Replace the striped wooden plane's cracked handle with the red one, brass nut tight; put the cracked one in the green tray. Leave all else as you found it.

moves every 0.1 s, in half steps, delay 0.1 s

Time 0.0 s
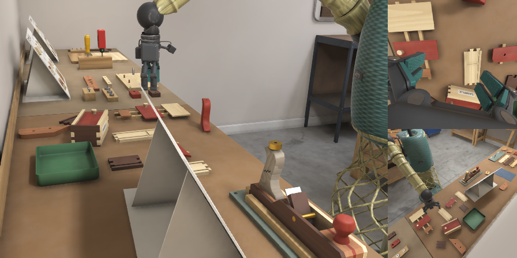C519 R467578577500600500502500400112e563457613

hold
Re496504516
Re490512542
R500500500e486518560
Re485522566
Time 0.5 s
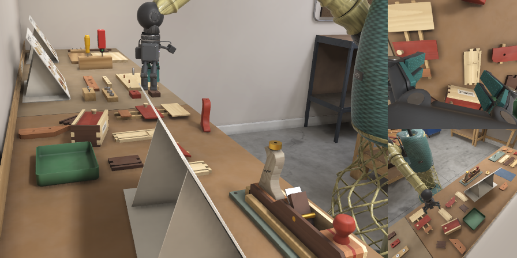C519 R467578577500600500501500400112e562458617

Re483526566
Re483530564
Re485534562
Re485538562
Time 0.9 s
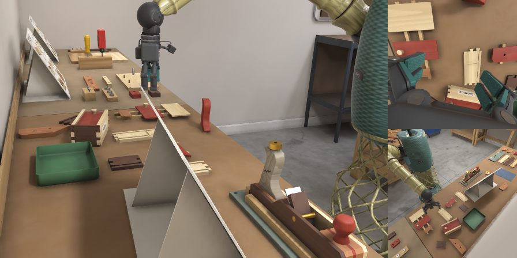C519 R467578577500600500501500400112e559463630

Re484544560
Re486546558
Re486550554
R502500498e486552552
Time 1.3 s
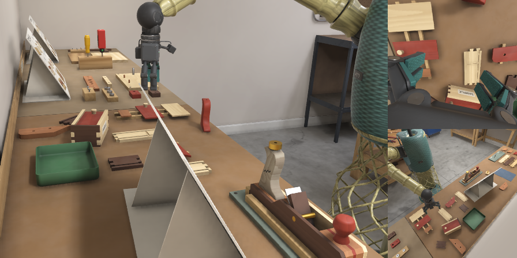C519 R467578577500600500501500400112e556472643

Re486554548
Re486560546
Re488562542
R500500500500500500460e490560538
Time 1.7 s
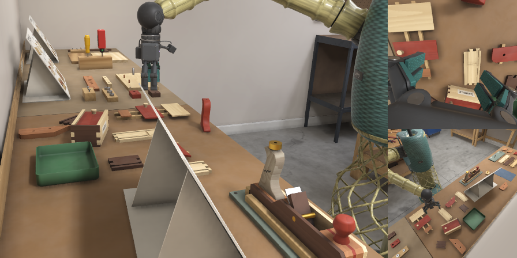C519 R467577577500600500501500400112e553484653

R506496494500504502460e496532524
R514490484500508506460e502500510
R526478472500514510460
R536468458500522516479
